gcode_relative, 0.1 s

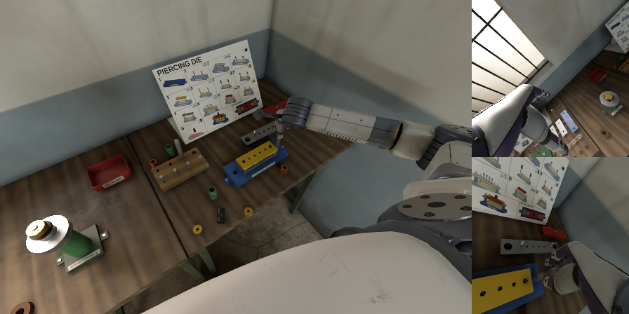R 526 -387 960, 1 -3 -100, 87 -49 2, 7, tips 15 34 124, 24 54 125, 6 57 125, -10 43 56, -22 42 51. L 358 514 1380, 0 0 -100, -100 0 0, 96, tips 15 12 123, 21 -106 124, 4 -106 125, -13 -107 122, -28 -104 102. Base. Head -24 53. Camera 118 -30 1513, 55 -24 -80, -41 -91 0

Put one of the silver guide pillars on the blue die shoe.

T1 G91 G1 X-0.2 Y-0.5 Z-2.0 A0.0 B0.0 C0.0 S0.0
